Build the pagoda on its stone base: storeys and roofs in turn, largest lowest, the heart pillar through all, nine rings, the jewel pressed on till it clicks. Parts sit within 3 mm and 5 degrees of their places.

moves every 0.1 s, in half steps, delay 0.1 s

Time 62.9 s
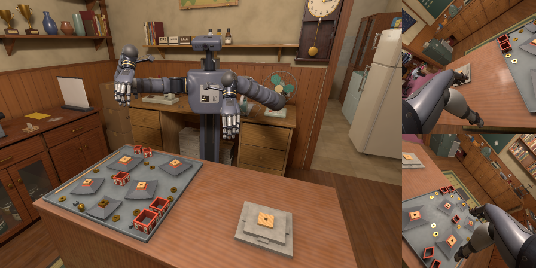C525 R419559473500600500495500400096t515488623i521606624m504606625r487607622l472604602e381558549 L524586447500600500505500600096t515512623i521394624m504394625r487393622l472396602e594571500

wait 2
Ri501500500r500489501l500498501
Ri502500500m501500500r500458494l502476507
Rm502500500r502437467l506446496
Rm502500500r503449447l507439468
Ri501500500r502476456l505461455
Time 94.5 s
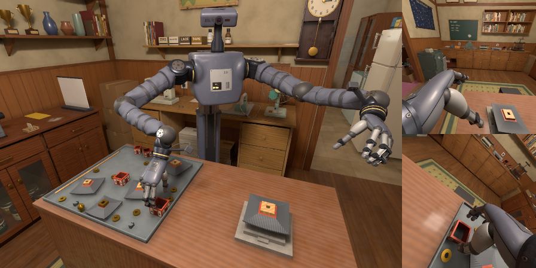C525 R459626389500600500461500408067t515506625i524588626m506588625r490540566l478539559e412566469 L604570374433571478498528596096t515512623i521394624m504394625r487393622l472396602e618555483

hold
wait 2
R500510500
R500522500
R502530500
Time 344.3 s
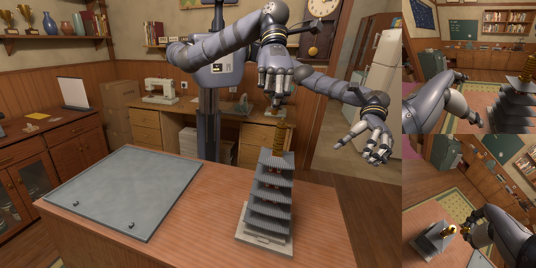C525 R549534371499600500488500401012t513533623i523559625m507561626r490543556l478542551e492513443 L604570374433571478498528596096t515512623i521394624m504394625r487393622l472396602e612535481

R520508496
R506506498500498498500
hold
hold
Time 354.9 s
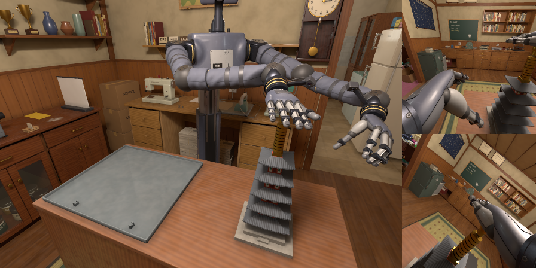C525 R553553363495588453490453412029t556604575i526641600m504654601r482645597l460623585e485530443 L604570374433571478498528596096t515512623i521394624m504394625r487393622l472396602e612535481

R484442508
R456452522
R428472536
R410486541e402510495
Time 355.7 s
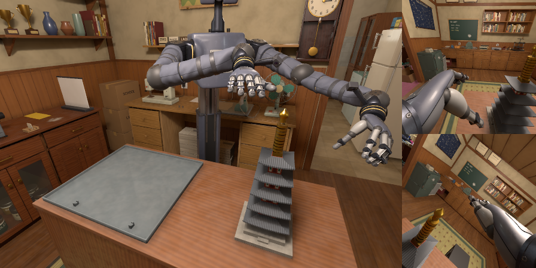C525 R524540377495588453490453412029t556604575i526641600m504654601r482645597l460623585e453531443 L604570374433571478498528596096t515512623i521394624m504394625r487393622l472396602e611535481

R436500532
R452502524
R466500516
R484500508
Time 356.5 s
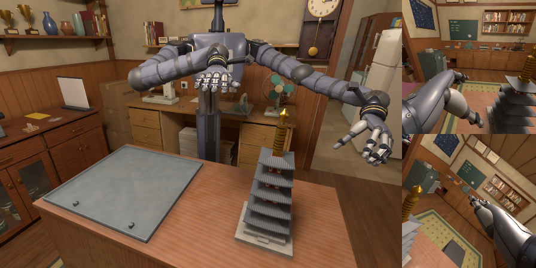C525 R512540383495588453490453412029t556604575i526641600m504654601r482645597l460623585e441532446 L604570374433571478498528596096t515512623i521394624m504394625r487393622l472396602e611535481

hold
hold
hold
hold
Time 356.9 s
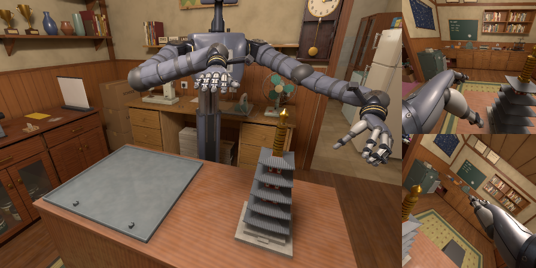C525 R512540383495588453490453412029t556604575i526641600m504654601r482645597l460623585e441532446 L604570374433571478498528596096t515512623i521394624m504394625r487393622l472396602e611535481

hold
hold
hold
hold
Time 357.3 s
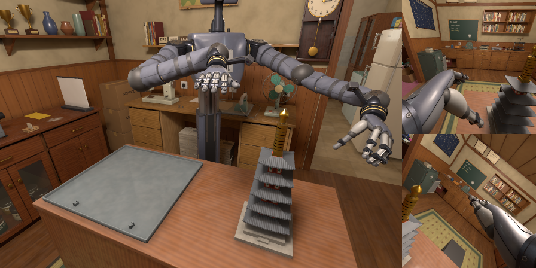C525 R512540383495588453490453412029t556604575i526641600m504654601r482645597l460623585e441532446 L604570374433571478498528596096t515512623i521394624m504394625r487393622l472396602e611535481

done
